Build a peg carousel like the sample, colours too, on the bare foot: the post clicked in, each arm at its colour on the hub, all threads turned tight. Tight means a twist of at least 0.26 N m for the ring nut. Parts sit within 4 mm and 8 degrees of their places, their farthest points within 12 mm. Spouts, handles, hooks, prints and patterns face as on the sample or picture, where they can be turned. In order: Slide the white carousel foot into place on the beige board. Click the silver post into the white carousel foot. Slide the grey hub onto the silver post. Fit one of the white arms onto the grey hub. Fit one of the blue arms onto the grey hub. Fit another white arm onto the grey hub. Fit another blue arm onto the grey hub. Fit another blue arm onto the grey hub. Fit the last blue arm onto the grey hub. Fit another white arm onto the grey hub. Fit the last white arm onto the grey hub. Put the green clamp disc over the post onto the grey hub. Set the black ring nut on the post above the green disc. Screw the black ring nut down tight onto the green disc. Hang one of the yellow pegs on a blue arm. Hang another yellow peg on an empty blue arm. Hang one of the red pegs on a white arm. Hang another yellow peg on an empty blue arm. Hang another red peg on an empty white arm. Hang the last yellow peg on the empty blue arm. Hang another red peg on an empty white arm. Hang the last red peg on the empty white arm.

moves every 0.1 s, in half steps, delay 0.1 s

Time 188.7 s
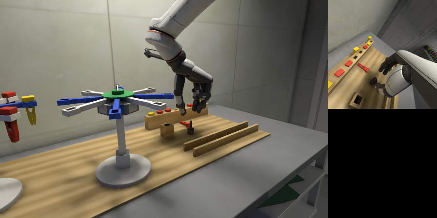C517 R520555436501600500582500557045t521534676i534600678m509600678r486557594l470555584e553450338

R501518498
hold
hold
hold
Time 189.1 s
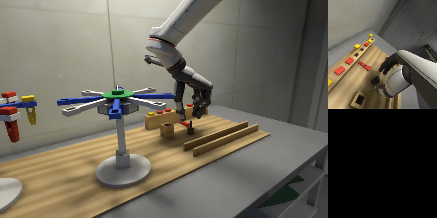C517 R520558436500600500582500557046t521533676i534600678m509600678r486557594l470555584e552451338

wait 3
R502516499t500504500i500496500m500496500
R504534499499502502500i500499500m500498500r500500499
R504538499t500502500i500499500m500498500r501500500
R502530499t500502500i500499500m500499500r500500499
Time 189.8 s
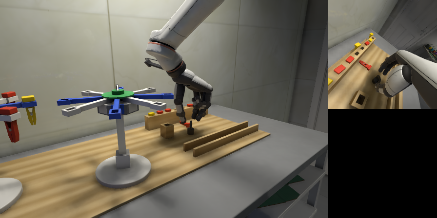C517 R520563437500600500583500556040t521536676i534598678m509598678r486557594l470555584e552453340

R503526497t500507499i500496500m500496499r500501497l500500498
R502524499t500501500i499500500m500499500r499500500l500500501
R502524499t500505499i500498499m500497499r500500499l500500499
R501520498t500496500i501500500m500501500r500500502l500500501
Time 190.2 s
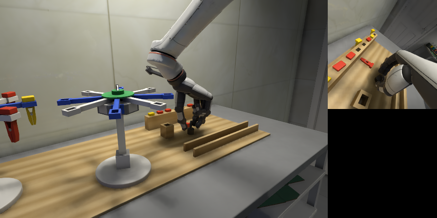C517 R520569436500600500583500556035t522540676i533597678m509595677r486557593l470555584e550456341

R501510498t500497501i501500501
R502502499m500502501
hold
Rt500503500i499496500m500498501
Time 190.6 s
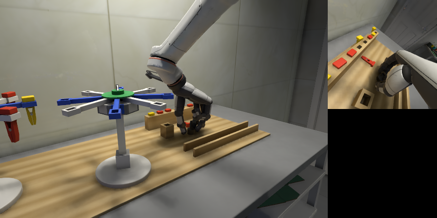C517 R520571436500600500583500556038t521537677i534596679m509596678r486557594l469555584e550456342

Rt500509500i499490500m500492500l501500500
Rt500512500i500487500m500487500
Rt500505499i500497499m500498499r500500499
Rt500500499i500497499m500499499r500499500
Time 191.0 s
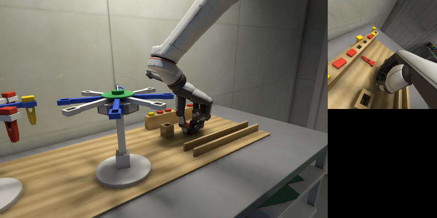C517 R520571436500600500583500556021t521545677i534587679m509588679r486557594l470556584e550456342

Rt500506498i499495499m500497499r500500499l500500499
Rt501512497i499492498m500493498r500500496l500500496
Rt501514497i499492498m500493498l501501496
Rr500500496l501501496
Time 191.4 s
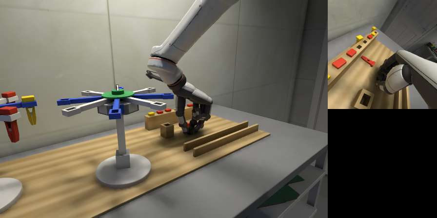C517 R520571436500600500583500556019t521546676i534585678m509587678r486557590l470556581e550456342

Rr500500496l501501496
Rr500501496
Rt502513496r500501496l500501497
Rt502514496r500501496l500501497
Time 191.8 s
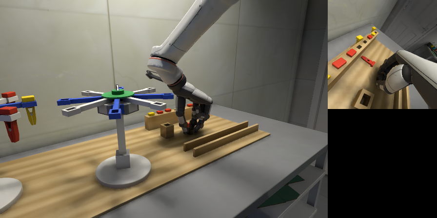C517 R520571436500600500583500556019t521546677i534585678m509587678r486558585l470557577e550456342

R502494499m499493497r500501496l500501497
R501474498r499501496l500501497
R501452498500498500500t502514496i498492497r499501497
R499444496500494500500t502515496r499502498l500501498
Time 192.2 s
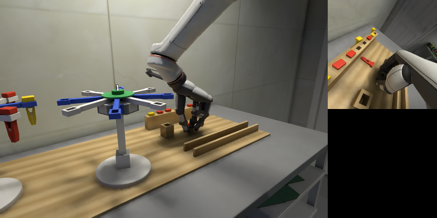C517 R520566436500600500583500556019t521546676i534585678m509587678r486559581l469559573e551454340

R497450489500488500500
R490456476500476500500
R488458465500464500500
R484454457500456500500
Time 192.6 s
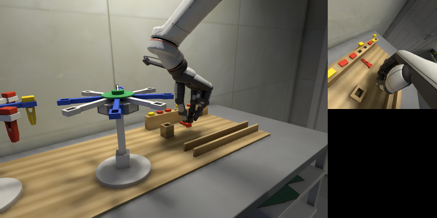C517 R518557432500600500571500570019t521546676i534585678m509587678r485560580l469559572e555445333

R480448450499448502500
R477444445499444502500
R479442446500444500500
R478444447500444500500
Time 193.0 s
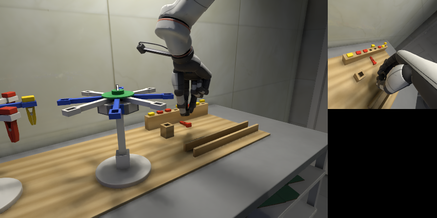C517 R513545421500600501537499593019t521546676i534585678m509587678r485560580l469559572e564432319

R478444447498442501500
R479442446498442501500
R478444447499444502500
R477442445499444504500
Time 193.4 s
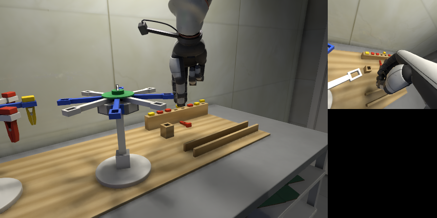C517 R508534409501600501494499600019t521546676i534585678m509587678r485560580l469559572e575424305

R478444447497446503500
R479446452498448501500
R480450454498450501500
R481454459497452503500
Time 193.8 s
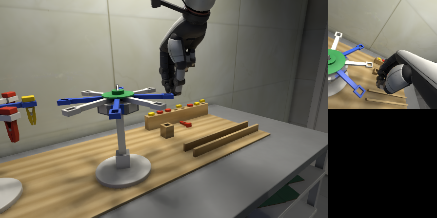C517 R503523398501600501456499590019t521546676i534585678m509587677r485560580l469559572e583421296

R481456461497452503500
R482460463498454501500
R479464466498452501500
R478468468495450503500
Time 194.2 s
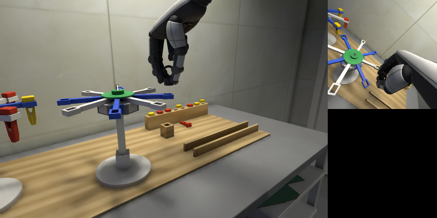C517 R498514390501600502427500568019t521546676i534585678m509587677r485560580l469559572e587421293

R477470472495448503500
R474474475495446503500
R471480479495444503500
R472484483497442503500
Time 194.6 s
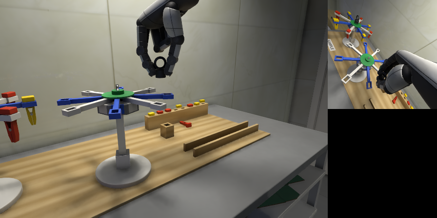C517 R493509384501600501406500533019t521546676i534585678m509587677r485560580l469559572e585421296

R472488487498442501500
R470492489496442501500
R470494489495442503500
R472492489495444503500
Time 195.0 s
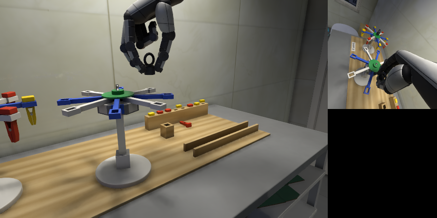C517 R485507381500600501401500484019t521546676i534585678m509587677r485560580l469559572e577424307

R472492489496444501500
R471494487498444501500
R471494487498442501500
R472492489496442499500
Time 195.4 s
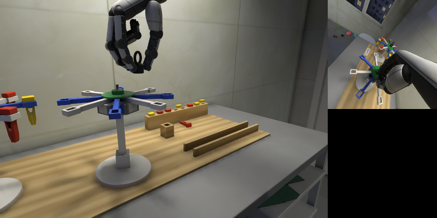C517 R480506379500600501414500449019t521546676i534585678m509587677r485560580l469559572e568430318

R472492489496442499500
R472494489496444499500
R472494487496444499500
R472494487496446499500
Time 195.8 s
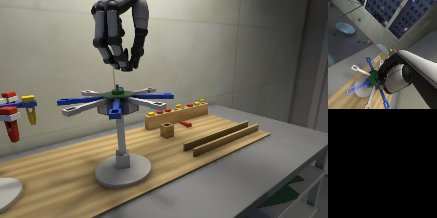C517 R473504377500600501443500418019t521546676i534585678m509587677r485560580l469559572e555442329

R476494489498454499500
R482496490498464499500
R490504493499476498500
R495516496499488498500m500492497r500501499
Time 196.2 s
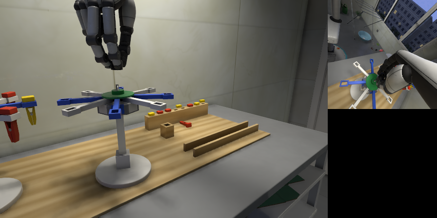C517 R469504375499600501469500405019t521546676i534585678m509587677r485560580l469559572e546452334

R501524498
R502524499498498499500
R503516497
hold
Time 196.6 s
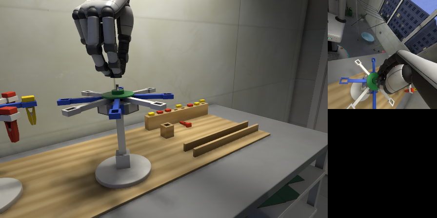C517 R468509375500600499471500404019t521546676i534585678m509586677r486561579l469559572e545454335

hold
hold
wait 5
R502504499501500496500
R503512497504500495500
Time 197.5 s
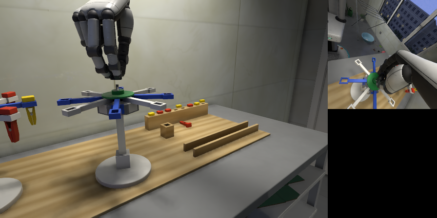C517 R469509375501600500471500404019t521546676i534585678m509586677r486561579l469559572e544454335

R503518497
R505514497501500498500
R504508499
hold
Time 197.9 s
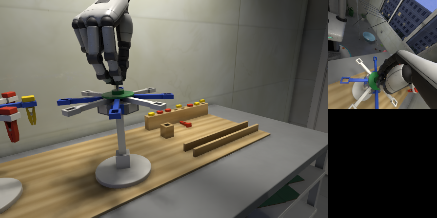C517 R469513374503600501471502404019t521546676i534585678m509586677r486561579l469559572e544454334

hold
hold
R502504499
R502510499500504500500
R502508499500526500500
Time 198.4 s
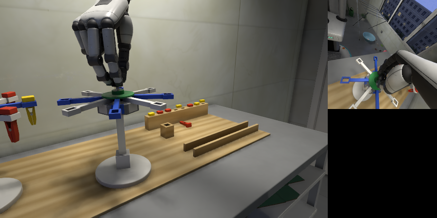C517 R469514374503600501471502404019t521546676i534585678m509586677r486561579l469559572e544454334

R501498498502552501500
R503496497502568501500
R503496497501578502500
R504496499501584502500
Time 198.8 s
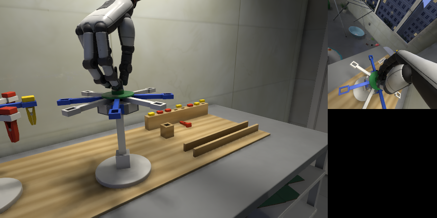C517 R469515374505600499436503423018t521546676i534585678m509586677r486561579l469559572e555441327

R502496499503586503500
R502496499503588503500
R503494497503582503500
R501494496503574503500
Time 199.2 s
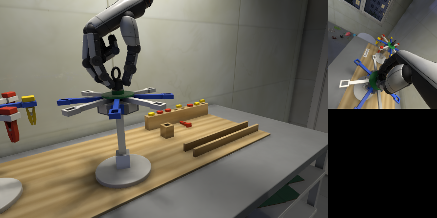C517 R469515374504600496403503478018t521546676i534585678m509586677r486561579l469559572e567429313

R499494498503568503500
R501494498503560503500t504515496i499493498m499492496
R501494498504556501500
R501494498504554501500
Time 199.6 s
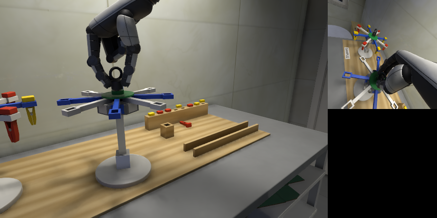C517 R468515374502600495403503526019t521546677i534585678m509586677r486561579l469559572e573424303

R501494498504550501500
R501494498504546499500
R500494500502546499500
R500494500502546501500
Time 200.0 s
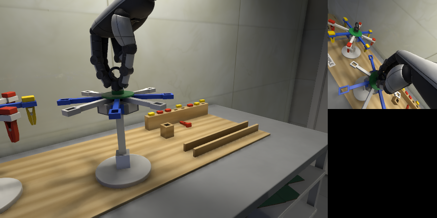C517 R468515374500600496420503560018t522546677i534585678m508586677r486561579l469559572e576423298

R502496501502548501500
R502496501502550499500
R500494500502554499500
R501496498502564499500t501515495m500493497
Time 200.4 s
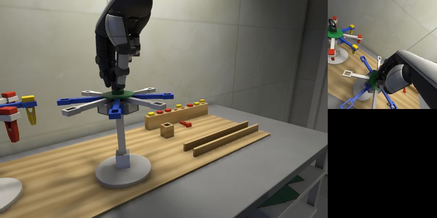C517 R468515374498600496447503585018t522546677i534585678m508586677r486561579l469559572e574423297

R501496498503574497500
R499496496503584497500
R499496496503590497500
R499498496501594496500
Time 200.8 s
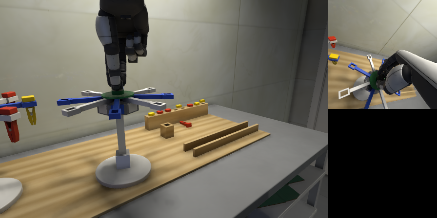C517 R468515374496600498502502600018t521546676i534585678m508586677r486561579l469559572e563427299

R499498496501592498500
R499498496501590498500
R501498498499586498500
R500498500499580498500
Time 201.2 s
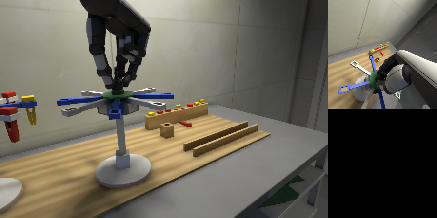C517 R468515374495600501565502576018t521546676i534585678m508587677r486561579l469559572e545437305

R502496501499568498500
R502496501499546498500
R502496501498520499500
hold
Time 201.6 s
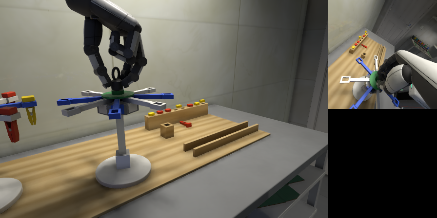C517 R468515374497600502591502542018t521546676i534585678m508587677r486561579l469559572e536447311

hold
R502496499500496500500t502510498i499495499m500494498
R502496499500488500500t501503499i500499499m500498499
R503496497497468503500t500499500i500501500m500501500
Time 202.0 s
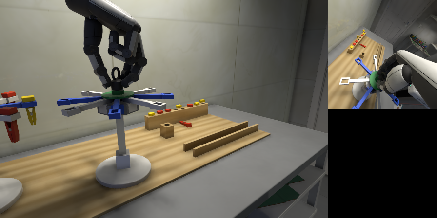C517 R468515374497600502590502544019t521546676i534585678m509587677r486561579l469559572e536446310

R505496497496446505500t500499500i500501500m500501500
R504496499494428507500t500498500i500502500m500502500
R502498499494416507500t499498500i500502500m500503500
R504496501494408505500t499494500i500508500m500507500r500499502l500499502
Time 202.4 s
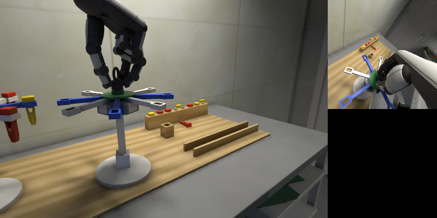C517 R468515374495600495562507578023t521544676i534588678m508589678r486561579l469559572e550434304

R504496501493400504500t500494500m500507500r500499505l501498505
R504496501493402504500m500504500r500498505l502496506
R501496502493412502500r500498509l501498507
R501496502495420503500r500499506
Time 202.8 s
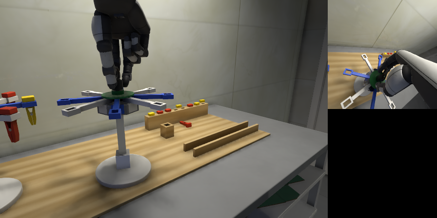C517 R468515374501599487495513599037t521538676i534595678m508596678r486559585l470556577e564427301

R501496502496424501500r500500505l500500505
R502498501496432501500r500500503
R500498500496436501500r500500503l501500503
R501498498496438499500r500499502
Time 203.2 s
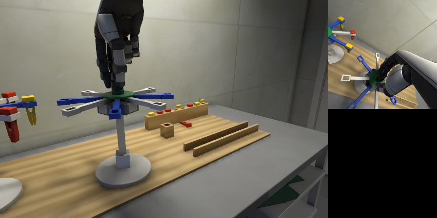C517 R468515374510599486443517581037t521537676i534595678m508596678r486558592l469556583e568426302

R501498498496438499500r500499502
R501500498494436498500
R501500496496434499500
R501500496498432499500
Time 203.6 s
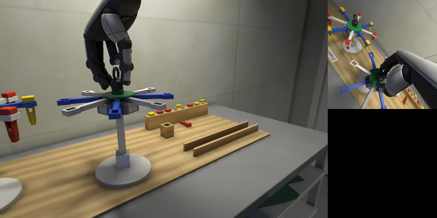C517 R468515374518598491413520545037t521537676i534595678m508596678r486557594l470556585e566427307

R502498494498430501500
R504500495498428501500
R505498497498426501500
R505498497496424499500
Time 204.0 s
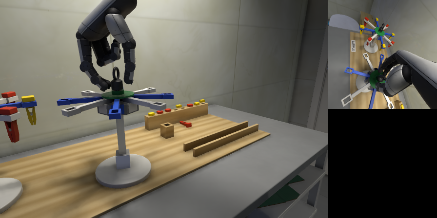C517 R468515374520598502402521494037t521537676i534595678m508596678r486557594l470556585e562430313

R506500495496420499500
R504500495496416499500
R506500495496414499500
R505500497496414499500
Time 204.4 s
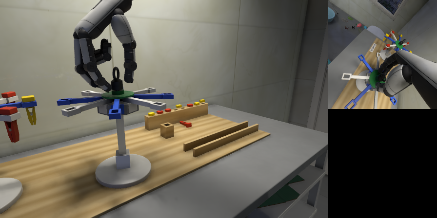C517 R468515374516598514424521438037t521537676i534595678m508596678r486557594l470556585e554438321

R507500498496418499500t500503500i499495499m500497500
R507500498497424497500t500504500i499494499m500496500
R505500497499444498500t500504500i500495500m500496500
R502500499499494498500t500504500i500497500m500496500
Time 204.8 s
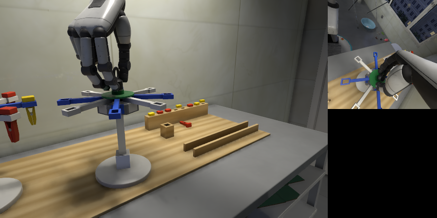C517 R468515374504598521475521405029t521541676i533590678m508592678r486557594l470556585e546446326

R501498498499542498500t500503500i500497500m500496500
R501498498499572498500t500503500i500498500
R501498498498584499500t500501500i500499500m501500500
R500496500499588502500t501505498i499498499m500499499r500501497l500500498
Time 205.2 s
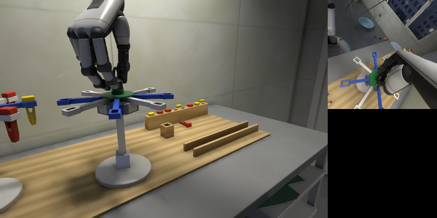C517 R468515374513598517443521420023t521544676i534587678m509589678r486557594l470556585e552440323

R500496500501590502500t502511497i499496499m500496498r500500496l501500496
R500496500501588502500t502512497i499495499m500495498r500500496
R500496500503582503500t501512497i499494498m500494498r500500496l501501496
R499496502503578503500i499494498r500500496l501501496
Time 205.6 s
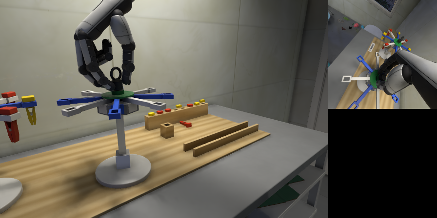C517 R468515374521598505407521471020t521546676i533587678m509588677r486557590l470556581e561432315

R499494502504576501500t501512497i499494498r500501496
R501494502502572501500r500501496l500501497
R501494502502570501500r500501496l500501497
R501494502504568501500
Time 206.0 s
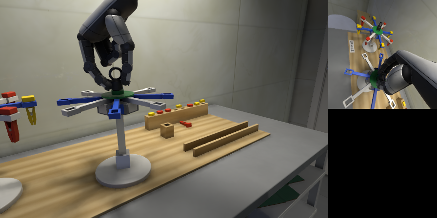C517 R468515374520598493406522525020t521546676i533586677m509588677r486558584l470558576e565428308

R501494502504566501500r499501497l500501497
R503494503504568501500
R503494503502570499500r499502498
R503494503502570499500
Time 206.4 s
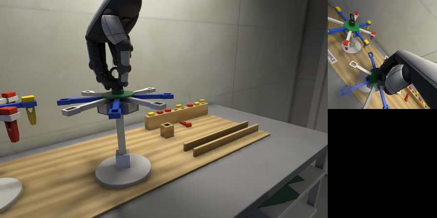C517 R468515374514598484430521568020t521546676i533586677m509588677r486558581l469559573e567426304

R504496501502572499500
R506496502503578497500r500502499l500501499
R506496500501584496500
R504496499501594496500
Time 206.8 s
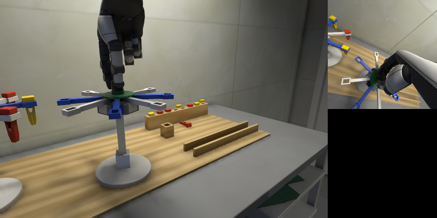C517 R468515374503598479478521595020t520546676i533586677m509588677r486561580l469560572e563427303

R505496497501602496500
R506498495501604496500
R506498495501606498500t502512497m499493498
R506498495499608498500
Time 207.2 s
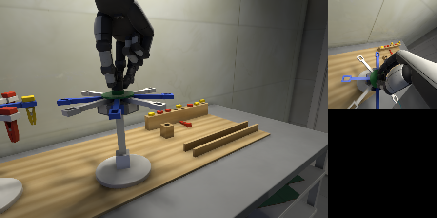C517 R468515374488598483549521585020t520546676i534586677m509588677r486561580l469560572e552433306

R504498495499608498500
R504498495497606497500
R504498495497600497500t502509498m500494498
R503498497498584499500i499494499
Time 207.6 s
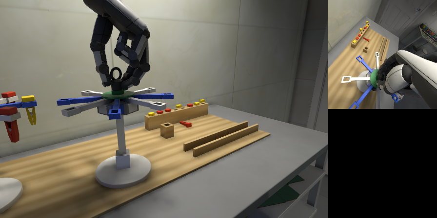C517 R468515374480598496595521524019t521547676i534587677m508588678r486561580l469560572e540445315

R503498497498564499500t501508498m500495498
R503498497498534499500t501507498i499495499
Rt501505499i500496499m500496498
Rt501503499i500497499m500497499
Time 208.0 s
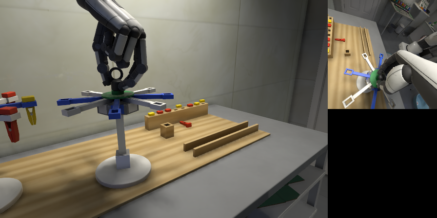C517 R468515374480598504597520486020t521546676i534587678m508588678r486561580l469560572e537449318

R502498499t501501500i500499499m500499499r500499502l501499502
Rt501501500i499499500
R502498499499496502500t500501500i500499500m500499500r499500500l500500501
R502498499499488502500t499500500i500500501m500500501r500501498l500501499
